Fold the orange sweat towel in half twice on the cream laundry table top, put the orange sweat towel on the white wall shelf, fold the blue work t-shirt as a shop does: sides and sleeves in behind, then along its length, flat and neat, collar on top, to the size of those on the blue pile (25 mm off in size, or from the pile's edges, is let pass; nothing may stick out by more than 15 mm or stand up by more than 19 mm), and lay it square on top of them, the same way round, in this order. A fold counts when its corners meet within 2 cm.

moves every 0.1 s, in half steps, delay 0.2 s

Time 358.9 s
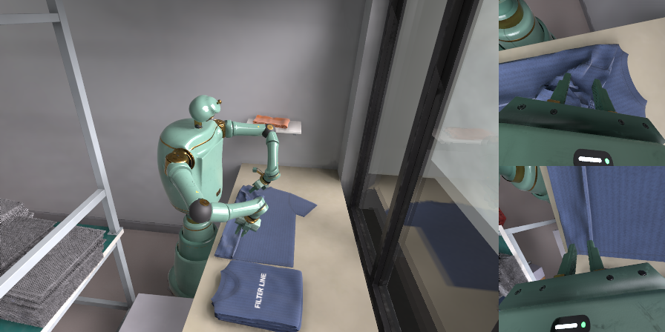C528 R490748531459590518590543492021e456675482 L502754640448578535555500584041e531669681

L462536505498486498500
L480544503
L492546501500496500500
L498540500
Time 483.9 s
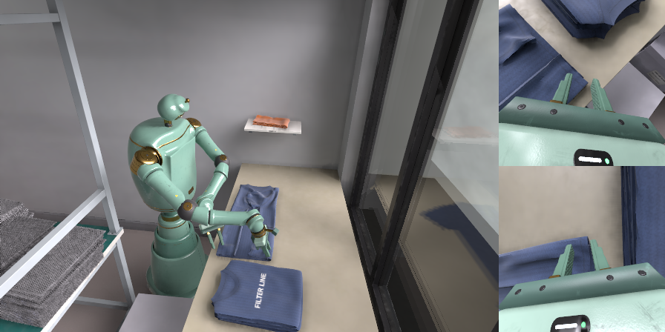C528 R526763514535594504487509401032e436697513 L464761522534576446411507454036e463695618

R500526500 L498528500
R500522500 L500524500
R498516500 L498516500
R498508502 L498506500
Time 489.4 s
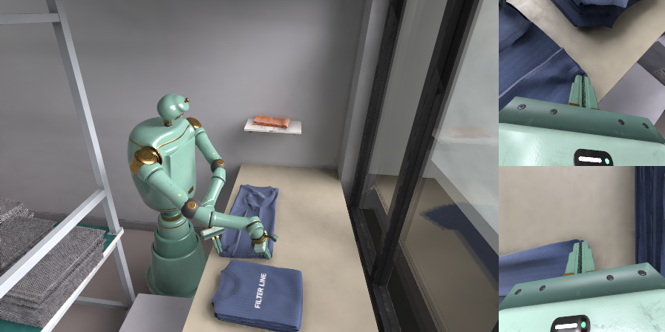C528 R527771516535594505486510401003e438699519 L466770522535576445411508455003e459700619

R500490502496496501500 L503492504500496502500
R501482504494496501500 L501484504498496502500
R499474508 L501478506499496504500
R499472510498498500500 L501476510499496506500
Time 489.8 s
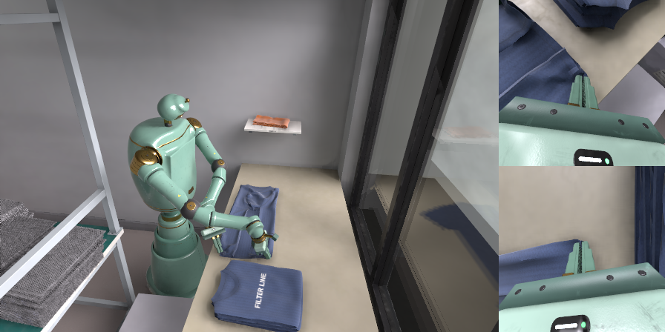C528 R527770516535594503488508401003e438699517 L466769523535576446412507453003e461700620

R500474512498498500500 L502476514501498508500
R503476518 L502478516501498508500
R503478518 L502478516501498506500
R500482516498500500500 L502480516501498506500
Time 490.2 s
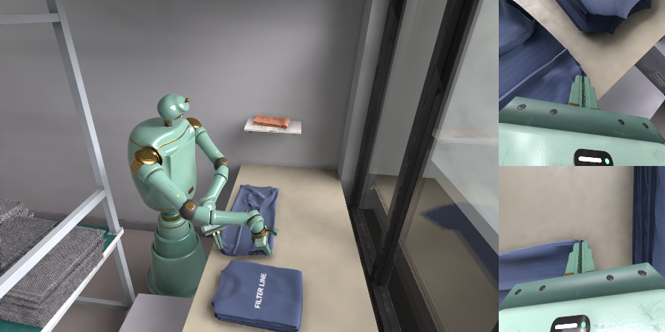C528 R527764519535594501489505401003e437698515 L467764525533578446413503451003e465698623

R500486514 L502486514
R499490510 L501492510500498502500
R501494506 L501496506
hold
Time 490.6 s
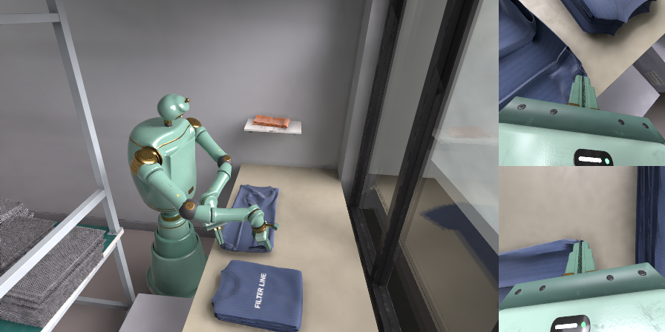C528 R527761522534594500489504401003e437698515 L467760528531579447413500450003e469697626

hold
hold
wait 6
R499492508 L499492508501498504500
R501484518 L500482516501496506500
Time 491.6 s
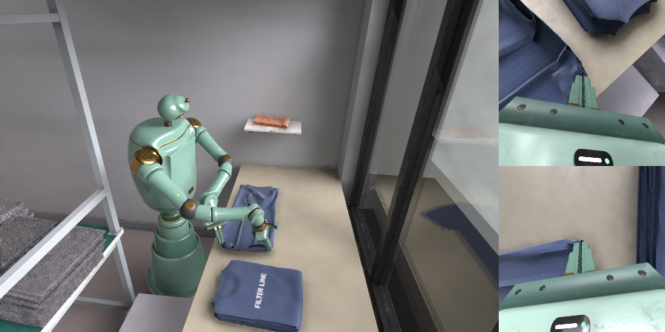C528 R527761522534594500489504401003e437698515 L468760529531579447414500449003e469697626

R502472528502500500500 L502472528501494508500
R503464536 L503466536503492510500
R504456544502500498500 L504456544504490514500
R505450550504498497500 L503452550504488516500
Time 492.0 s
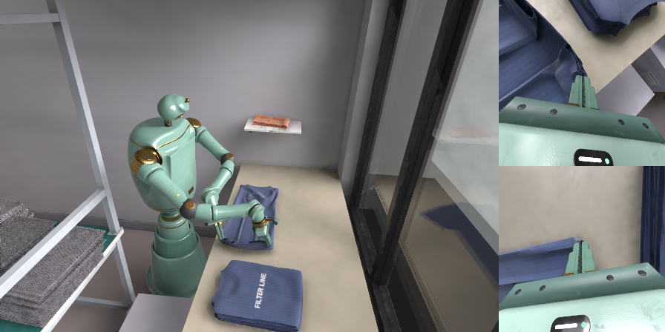C528 R528754529535594501489505401003e438696515 L468753535528582450417495445003e473695630

R507448551 L506450552504488516500
R507448551504498499500 L504450552504488516500
R506450554 L506448552504488516500
R506450552502500498500 L506448552504486516500
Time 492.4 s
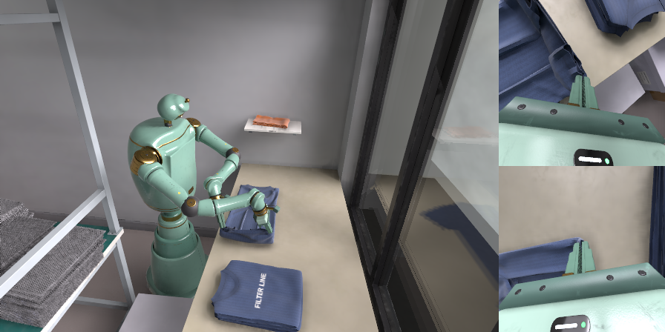C528 R530745538536593504490508401003e440694516 L469744545523585454422488438003e481689639

R506450554504498497500 L504448552507484517500
R508446553505498495500 L506448554507482517500
R507444551505498495500 L506446554509480517500
R506444556505496495500 L506444554509478519500
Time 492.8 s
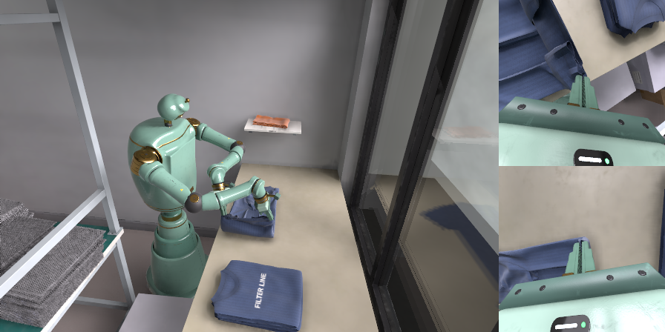C528 R531733550538592506490510401003e444690519 L471733557518589459432481429003e487682647

R506444554505496495500 L508444553509478519500
R508448553505496493500 L508446553507478519500
R508454555505496493500 L506452554507478519500
R506460556507498495500 L506460556509478519500
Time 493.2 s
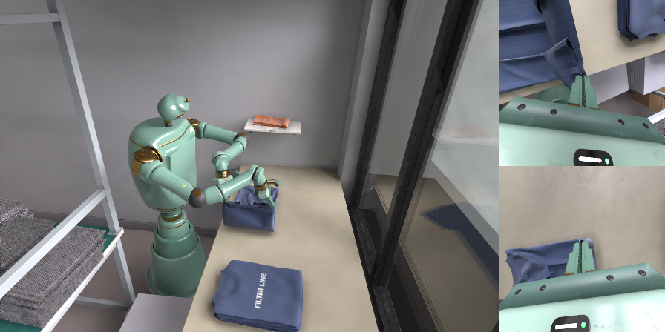C528 R533722561542590511493515401003e447686522 L473721568511593466447477419003e491672655

R506466556509496495500 L508466557511476517500
R508474557509494495500 L508472557512474514500
R508476557509494493500 L508476557512474512500
R509478559509496493500 L507478560514474512500
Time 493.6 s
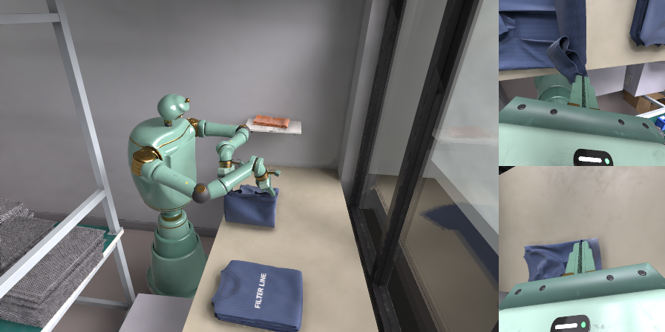C528 R535715574545588517497521402003e450684528 L474714580506596474465477409003e493663664

R509480561509496495500 L507480562514472512500
R509484561509494495500 L507484562514472512500
R507490562511494492500 L509490561514474512500
R507496562511494492500 L509496563514476512500
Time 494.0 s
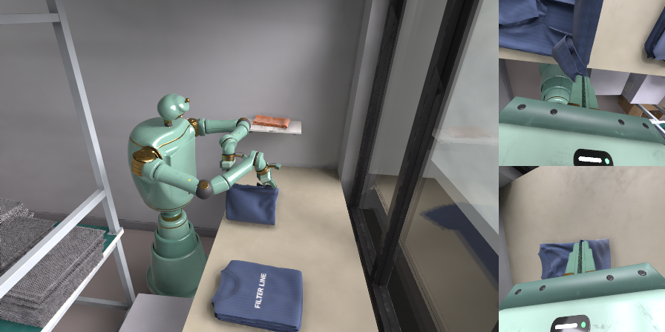C528 R537711587548585524501527404003e453683534 L476710593502599483486484402003e493656673

R509502563509494493500 L508504566513476508500
R510508565509494493500 L508510566513478504500
R508518568509494491500 L508518568513480504500
R508526568509494491500 L508526568513480504500
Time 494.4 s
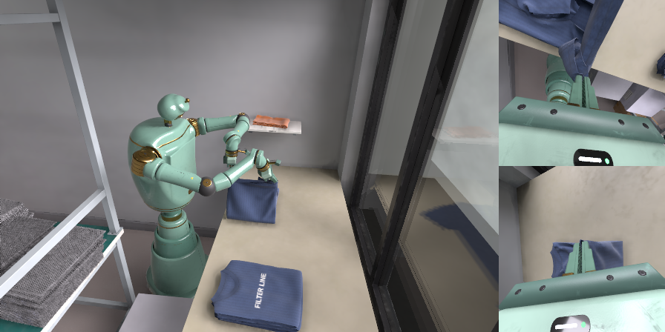C528 R539711601550580532507534406003e454684542 L478710607498600492504492400003e491653683

R509530561509496493500 L507530562513482504500
R508528553509496493500 L508530553510484503500
R504524540 L504524542508488503500
R502516528503498495500 L502516528506492501500
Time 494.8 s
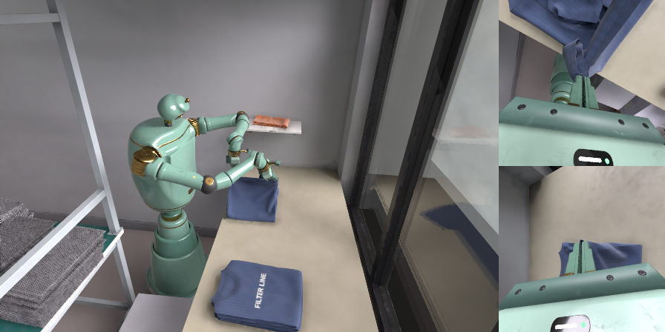C528 R541717614553575539512539409003e454687551 L481717621496600500517501401003e489654693

R500508514 L500508514
L499502504502498500500
hold
R500498500
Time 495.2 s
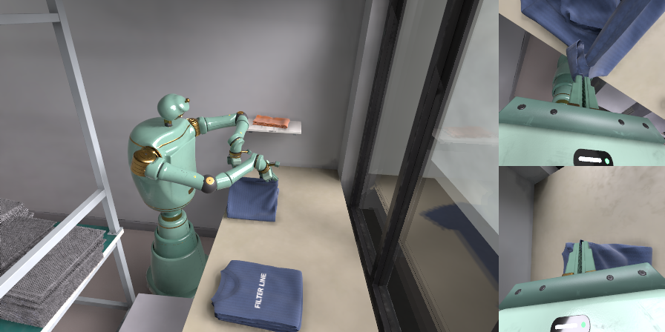C528 R541720618554573541514540409003e453689553 L481719625495600503521504402003e488655695

hold
hold
hold
hold
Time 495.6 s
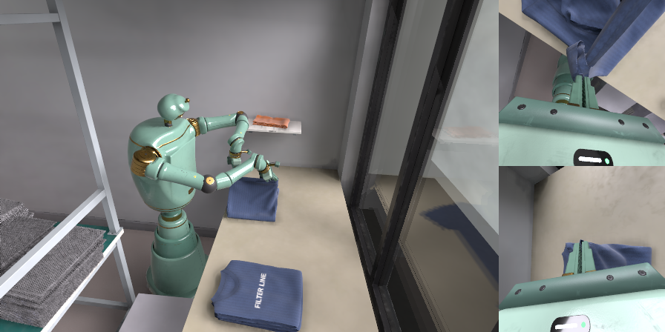C528 R541720618554573541514540409003e453688553 L481719625495600503521504402003e488655695

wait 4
R498500498
R497500496 L498500498 B500500501
R497500492 L497500494500502500500 B501500503
R496498488500502500500 L497498492 B501501505
R496498484 L497498490500502500500 B502501506
R493498483500502500500 L494500489500504500500 B502501508
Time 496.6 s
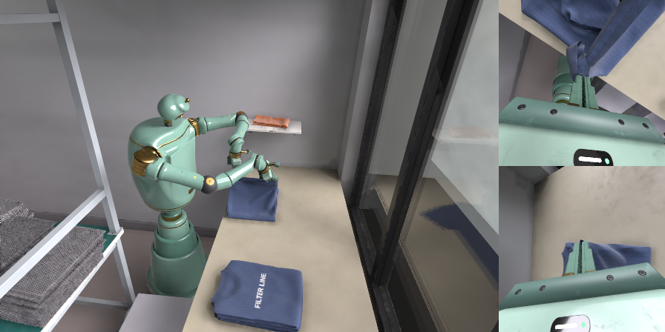C528 R541720617554573541514540409003e454689552 L481719624495600503521504402003e488655695

R495500479500504500500 L494500485 B503502510
R492500475500504500500 L492498485500504500500 B503502511
R492498473500504500500 L493498483498506500500 B504502512
R489498467500506500500 L491500479500506500500 B504502514
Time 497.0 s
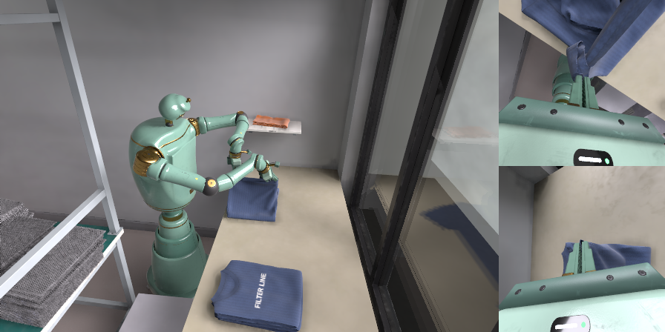C528 R541720618554574541514540409003e456691550 L481719625495600503521504402003e489655695

R491500463500506500500 L491500477500506502500 B504502515
R488500461500506500500 L488498475500506500500 B505503516
R488498459500506500500 L488498473500506500500 B505503518
R488500457500508500500 L490500473500508500500 B505503519
